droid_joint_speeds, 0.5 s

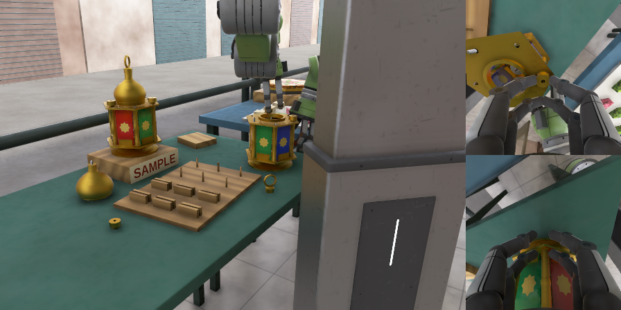R joints -15 -20 47 64 164 115 -43, 393 -17 42, -13 35 -93, -93 -36 0, 17, tips 19 -17 147, 18 17 147, -18 17 147, -18 -17 146. L joints -20 -24 66 68 133 142 -49, 416 40 162, -5 -13 -99, 96 -29 -1, 15, tips 19 15 145, 18 -16 145, -18 -5 141, -18 4 141. Torso joints 810. Base. Camera -697 400 422, 92 -19 -34, -20 -98 0

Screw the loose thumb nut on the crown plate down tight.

[0.00, 0.00, 0.00, 0.00, 0.00, 0.00, 0.00, 0.86, 0.000, 0.000, 0.000, 0.000, 0.000, 0.000, 0.000, 0.000, 0.000, 0.000, 0.000, 0.000, -0.01, -0.01, 0.02, -0.03, -0.01, 0.00, -0.12, 1.00, 0.000, 0.000, 0.000, 0.000, 0.000, 0.000, 0.000, 0.000, 0.000, 0.000, 0.000, 0.000, 0.000, 0.000, 0.000, 0.000]
